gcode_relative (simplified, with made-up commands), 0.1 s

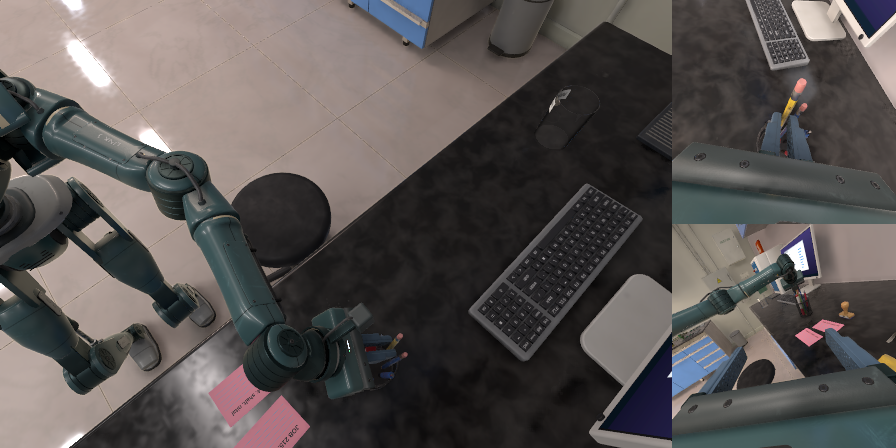R 411 -64 235, 36 92 -14, 90 -38 -19, 110. L 699 448 158, 34 62 -70, 89 -45 3, 10. Camera 731 342 776, -36 27 -89, 65 76 -3

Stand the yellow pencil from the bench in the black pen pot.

T2 G91 G1 X0.0 Y0.0 Z0.0 A0.0 B0.0 C0.0 S20.9
